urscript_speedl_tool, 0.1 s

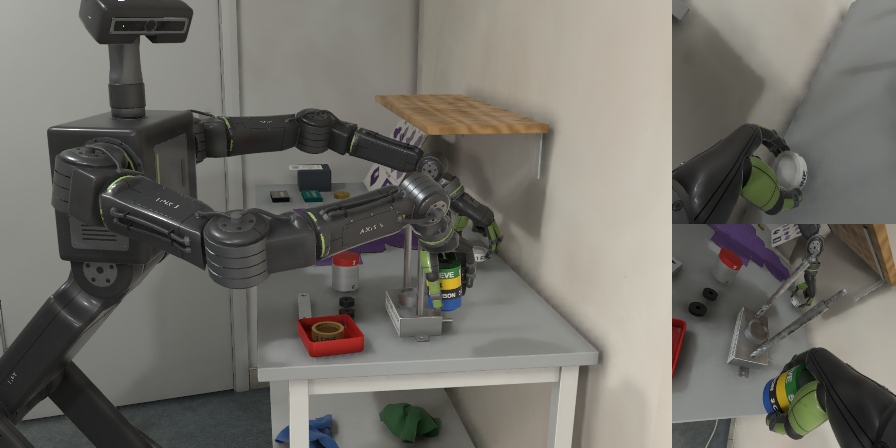R 183 450 1171, 14 99 -3, 36 -2 93, 50, tips 15 13 124, 20 77 125, 4 78 125, -13 72 122, -27 73 109. L 329 514 1630, 7 99 14, -92 1 38, 51, tips 15 -13 124, 24 -79 126, 6 -79 126, -10 -41 57, -22 -42 52. Base. Camera 558, 0 27 96, 100 0 0

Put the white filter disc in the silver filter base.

speedl(in_tool([0.000, 0.000, 0.000, 0.00, 0.00, 0.00]), a=5) # right
rq_move(163) # right
set_thumb([0.000, 0.000, 0.000]) # right
set_index([0.000, 0.000, 0.000]) # right
set_middle([0.000, 0.000, 0.000]) # right
set_ring([0.000, 0.000, 0.000]) # right
set_little([0.000, 0.000, 0.000]) # right
speedl(in_tool([0.111, 0.086, -0.066, -0.01, -0.01, -0.09]), a=5) # left
rq_move(158) # left
set_thumb([0.000, 0.000, 0.000]) # left
set_index([0.000, 0.000, 0.000]) # left
set_middle([0.000, 0.000, 0.000]) # left
set_ring([0.000, 0.000, 0.000]) # left
set_little([0.000, 0.000, 0.000]) # left
set_base([0.000, 0.000, 0.00])
